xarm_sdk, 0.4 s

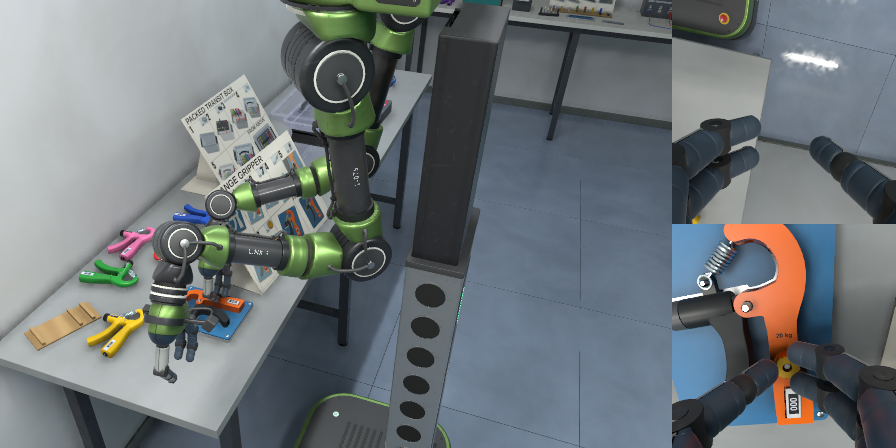R 403 94 51, -1 -3 -100, 3 -100 3, 6, tips 0 -13 145, 12 11 146, -12 11 146. L 276 450 223, 0 -2 -100, -11 99 -2, 33, tips 0 26 146, 12 -24 146, -12 -24 146. Base. Camera -203 1043 1035, 25 -78 -57, -95 -32 3
right.set_servo_cartesian([403.2, 93.7, 51.5, 178.3, 0.8, 1.5])
right.set_gripper_position(42)
right.move_thumb(0.0, -12.5, 144.9)
right.move_index(11.5, 10.8, 146.4)
right.move_middle(-11.5, 10.8, 146.5)
left.set_servo_cartesian([276.0, 450.5, 222.9, -179.1, -0.2, -173.8])
left.set_gripper_position(222)
left.move_thumb(0.0, 26.1, 145.9)
left.move_index(11.5, -23.9, 146.3)
left.move_middle(-11.5, -23.9, 146.1)
base.move(0.0, 0.0, 0.0)

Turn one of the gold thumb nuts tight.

right.set_servo_cartesian([404.7, 93.6, 49.7, 178.5, -0.1, -32.2])
right.set_gripper_position(0)
right.move_thumb(0.0, -8.0, 143.4)
right.move_index(11.5, 6.8, 145.0)
right.move_middle(-11.5, 6.8, 145.2)
left.set_servo_cartesian([276.1, 450.8, 222.8, -179.1, -0.2, -173.9])
left.set_gripper_position(219)
left.move_thumb(0.0, 25.9, 145.8)
left.move_index(11.5, -24.0, 146.3)
left.move_middle(-11.5, -24.0, 146.0)
base.move(0.1, -0.1, 0.0)
